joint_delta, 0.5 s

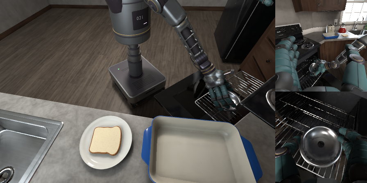R joints -7 109 8 46 17 -26 35, 945 209 652, 75 24 -62, 40 -91 13, 157, tips 0 -101 232, 37 84 236, 0 84 236, -37 106 233. L joints 48 39 4 112 80 71 -76, 687 321 1180, 67 -74 -7, -74 -67 -4, 202, tips 0 120 232, 37 -117 234, 0 -117 234, -37 -117 234. Torso joints 228. Camera 1072 -575 1424, -55 29 -78, 54 84 -6

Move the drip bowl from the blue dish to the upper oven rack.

R502517501476494506502505t500497500i500503500m500503500r500503500 L500501500499499501500500
